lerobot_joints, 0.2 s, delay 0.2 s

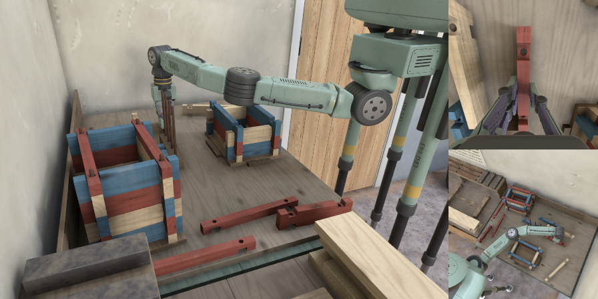R joints 15 97 89 53 -95 -95 21, 728 -445 864, 0 0 -100, -100 0 0, 19. Torso joints 615. Base. Camera 923 672 1340, -32 -82 -47, -93 36 1
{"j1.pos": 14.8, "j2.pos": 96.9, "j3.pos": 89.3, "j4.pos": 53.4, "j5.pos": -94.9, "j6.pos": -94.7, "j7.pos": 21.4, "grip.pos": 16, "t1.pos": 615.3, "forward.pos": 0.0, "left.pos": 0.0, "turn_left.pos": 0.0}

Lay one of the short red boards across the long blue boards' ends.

{"j1.pos": 15.9, "j2.pos": 101.7, "j3.pos": 88.3, "j4.pos": 50.4, "j5.pos": -97.8, "j6.pos": -98.7, "j7.pos": 22.0, "grip.pos": 8, "t1.pos": 616.0, "forward.pos": 0.0, "left.pos": 0.0, "turn_left.pos": 0.0}
